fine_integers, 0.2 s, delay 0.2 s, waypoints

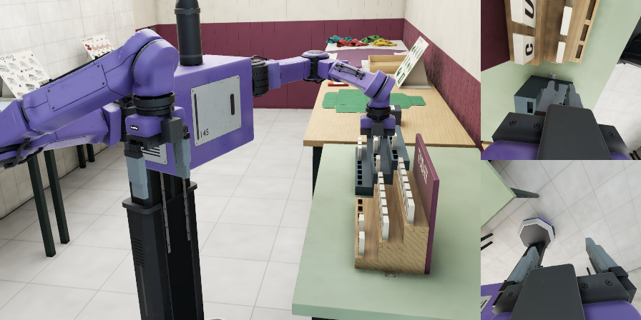R 328 -408 330, 0 0 -100, 0 -100 0, 94. L 424 361 149, 1 -1 -100, -92 -39 -1, 26. Base. Camera 908 -959 648, -56 75 -34, 81 58 -4
32762,-40777,33016,-31406,2,-4,9400,42361,36068,14877,-26220,17296,-178,2577,0,0,0

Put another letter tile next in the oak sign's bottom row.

32821,-40777,32991,-31416,1,-8,9400,40410,43906,12377,-26216,17271,-118,2577,1,-9,0
